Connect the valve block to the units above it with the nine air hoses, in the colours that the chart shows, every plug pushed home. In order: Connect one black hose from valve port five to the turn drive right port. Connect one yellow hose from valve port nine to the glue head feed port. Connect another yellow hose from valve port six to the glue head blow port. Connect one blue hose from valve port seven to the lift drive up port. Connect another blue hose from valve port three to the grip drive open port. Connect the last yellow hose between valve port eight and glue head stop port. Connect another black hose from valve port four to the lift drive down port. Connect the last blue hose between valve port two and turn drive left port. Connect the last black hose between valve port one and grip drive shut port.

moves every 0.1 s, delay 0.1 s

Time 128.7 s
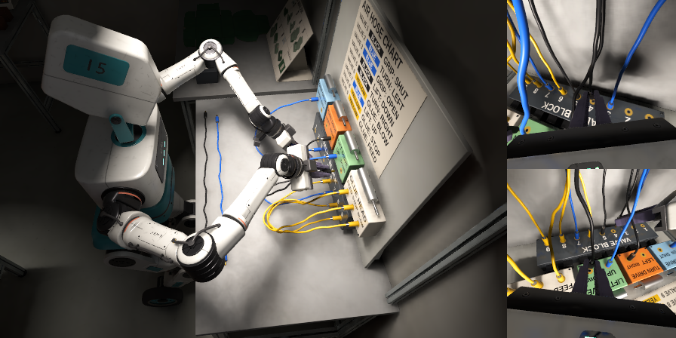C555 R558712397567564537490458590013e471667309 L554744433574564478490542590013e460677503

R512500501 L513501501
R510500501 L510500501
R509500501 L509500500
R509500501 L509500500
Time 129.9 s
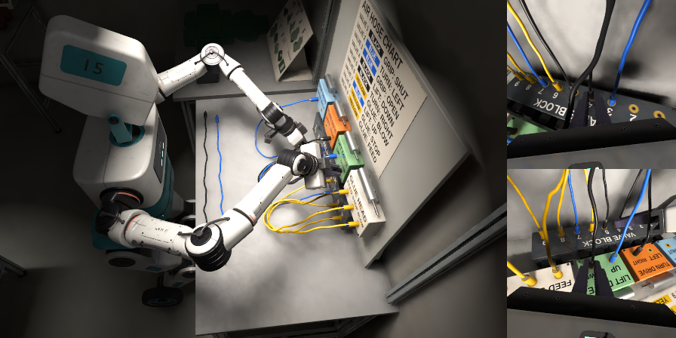C555 R567712398564567537491459591013e476670316 L563744434570567476490542590013e463679498

R510498500e498496498 L511498502
R504499500e496495494 L506499501
R500500500e496497494 L502500500
R498500500 L500500500
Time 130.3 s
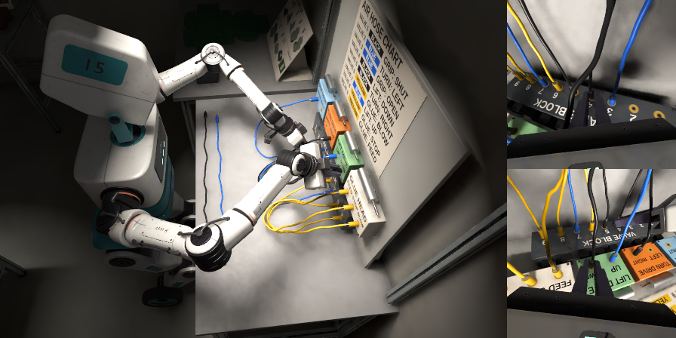C555 R567712398566566537490458590013e475669315 L563744434571566477491542590013e463678499

R498500500 L500500500
hold
hold
hold
L499500500
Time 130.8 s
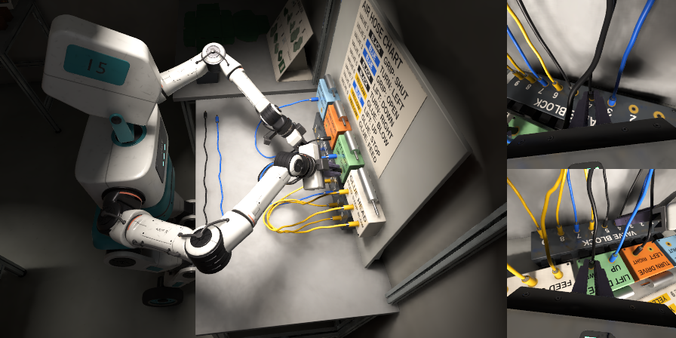C555 R567712398567564537490458590013e474668314 L563744434573565477491542590013e463678499

hold
hold
R500500500500500500512 L500500500500500500512
R501500501 L502500500
R502500501
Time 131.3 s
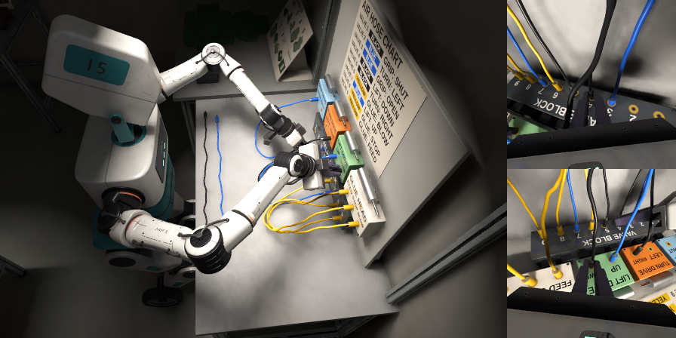C555 R567712398567564537490458590013e474668314 L563744434573565477491542590013e463679499

L502500500
hold
L500499500
hold
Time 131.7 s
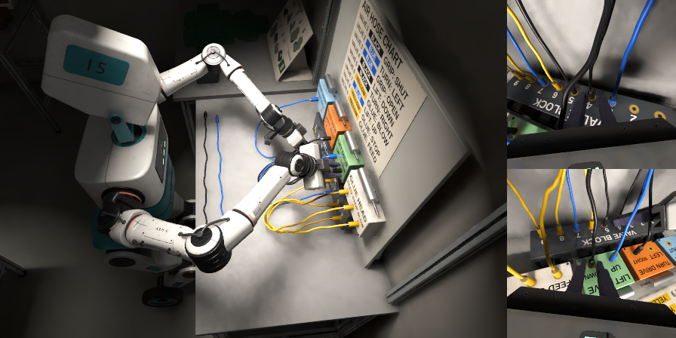C555 R567712398567564537490458590025e475669314 L564745434573565477491542590025e463679499

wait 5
L501500500
Le500496498
L500500500
hold
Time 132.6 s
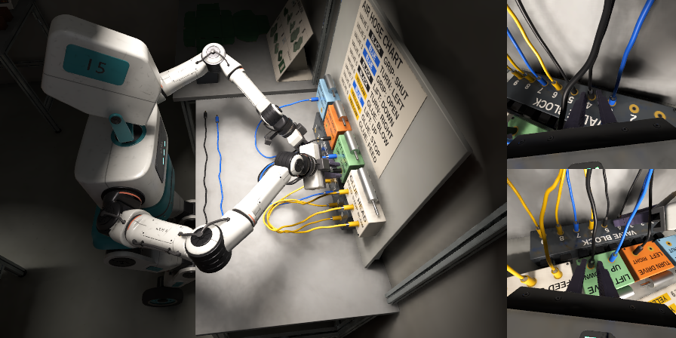C555 R567712398567564537490458590025e475668314 L564744434573565477491542590025e463678499

hold
R496497498 L496498501
R492494496 L492493502
R486489494 L486486505
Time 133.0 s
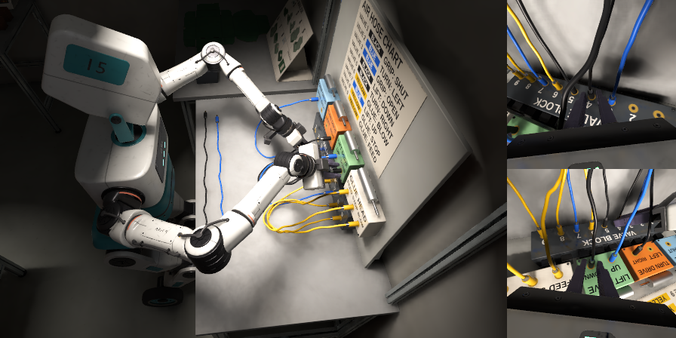C555 R567711398567564537490458590025e474668314 L563744434573565477491542590025e462677499

R482487493500501500500 L481479507
R479487493500502500500 L479470510
R479489494500503501500 L479462512500499500500
R481491495500505501500 L482457512500498501500
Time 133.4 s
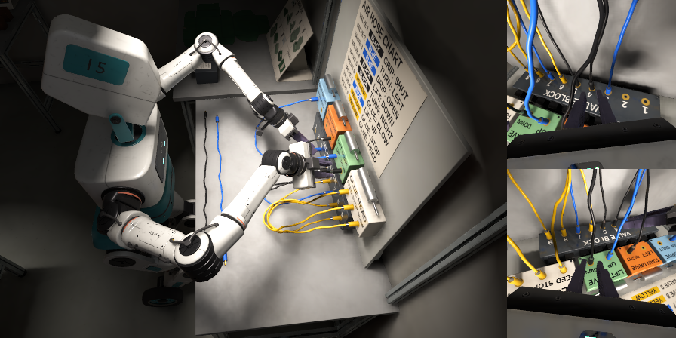C555 R558706394568564536492458590025e470665309 L554733438573564477491543590025e457672505

R484493496500506500500 L486455511500497501500
R488494495500507500500 L490453509500494501500e485475500
R490494493499508501500 L492454508501492500500
R491494489499509501500 L492461512502489500500
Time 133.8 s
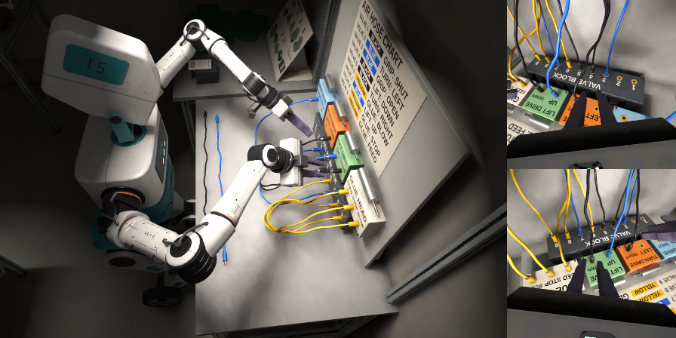C555 R552702392571564529501458591025e467662307 L549712442574565482484542589025e449662509

R492496485498511500500e494487503 L491471518502487501500
R492498479496513500500 L488482525503485501500
R490499475495515501500 L485491532504484502500
R488500471495516502500 L482497536505483502500
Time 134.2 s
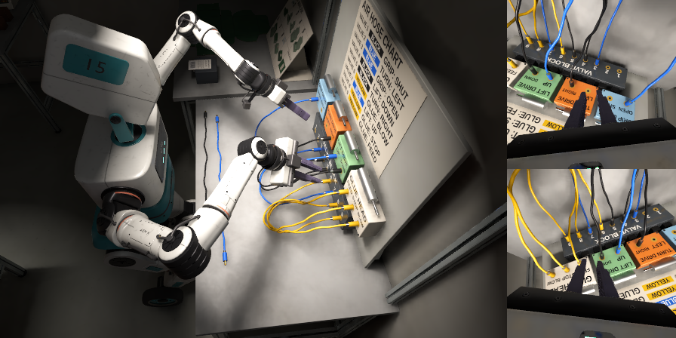C555 R548701384575565513517461591025e464657307 L543701451575566500466539586025e444654508

R486500470495517502500 L480500537505483502500e488489500
R483500470495517502500 L477500537505483503500e488489500
R480500471495517502497 L473500536505482503497e489490500
R477500472495517503497 L470500534504482503500e490491500
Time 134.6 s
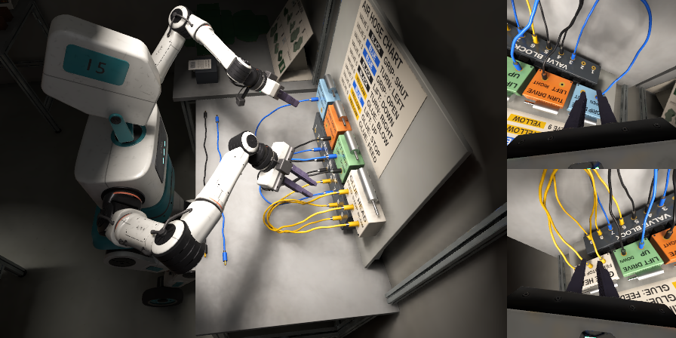C555 R541701371573567490541468586025e462652309 L534701467570568523444531577025e439650508

R475501472495517503500 L468501533504482504500e490491500
R472503473495517504500 L465503531504482505500e491492499
R470505475496517504500 L463506529504482505500e491494500
R467508477496517504500 L461509527504482505500e492495500
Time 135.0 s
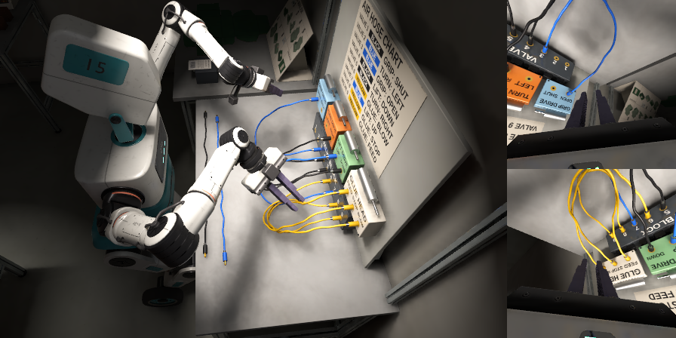C555 R530702359565569467563476574022e459648311 L519702481557569545424524560022e434646509

R465512478496517504500 L459512526503482505500e494496501
R464518480496517505500 L457517523503483505500e496498502
R463522482497516505500 L457523520502483505500e498500502
R462527485497516505500 L457527517502483505500e501502501
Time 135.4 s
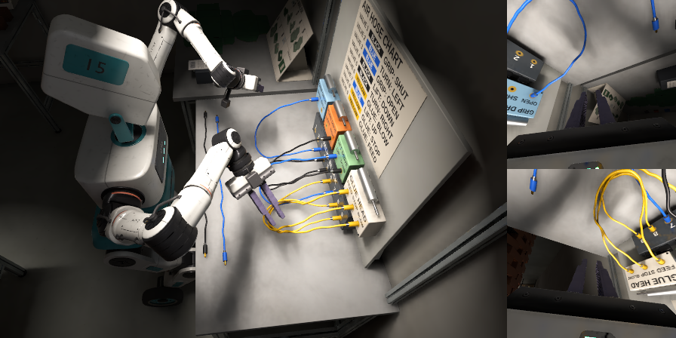C555 R516706350553570451578483560022e458646313 L503706491541570559411517542022e431645510

R462530487498516505500e503495513 L457530514502484505500e504503500
R462532490498515505500e501492517 L458533511501485506500e507505500
R462533492498514504500e506498516 L458534509501485505500e509506500
R462535494499514504500e512506514 L459535506501485505500e511508499
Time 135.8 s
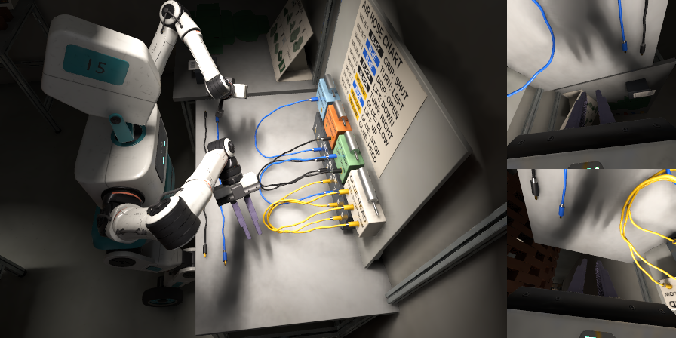C555 R500719344535570438591490540022e460644318 L484719497521570568403510520022e432646510

R463536496499513505500e515510513 L461535504500486505500e513509499
R465536497500512505500e517512513 L463536503500487505500e515511499
R468536498500512504500e517514513 L466536501499488504500e516513498
R475533499500509503500 L473533500499491503500
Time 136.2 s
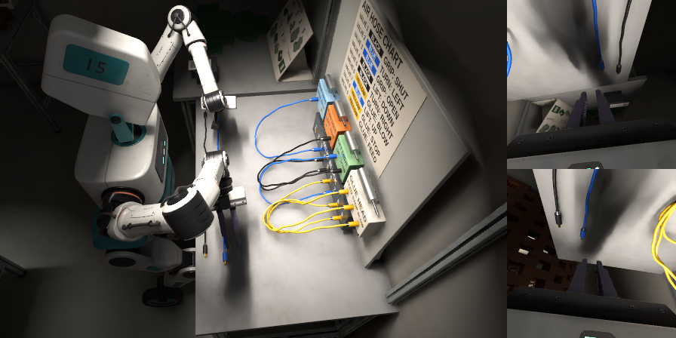C555 R482737342516570431598497519022e466648324 L465737499500570571400503497022e437650510

R483528500500506502500 L481528500500494502500
R490520500 L490520500500497501500
R496513500501501501500e508512499 L496513500
R499506500501501501500e505509496 L498506500499499500500
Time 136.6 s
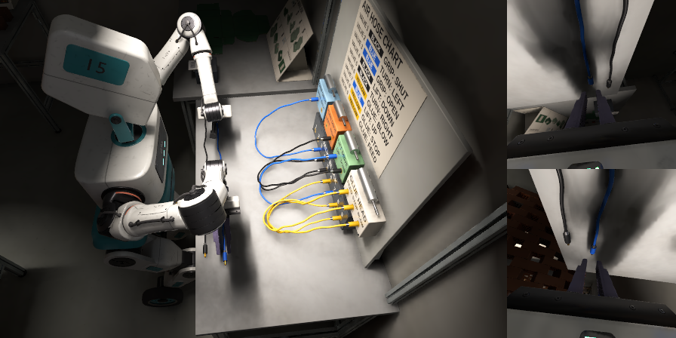C555 R476747341509570429599499512022e471654329 L458747499493570571401501489022e444655509

Re501504498
L501500500
hold
hold
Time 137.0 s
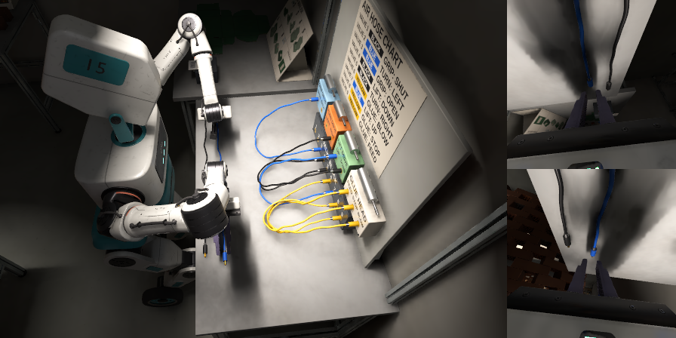C555 R475748341508571430599500511022e473656328 L458748499492571570401500488022e444656509

hold
R501507501 L500507500
R501515502 L500515500
R501518501 L501517500
R500516501 L500516500
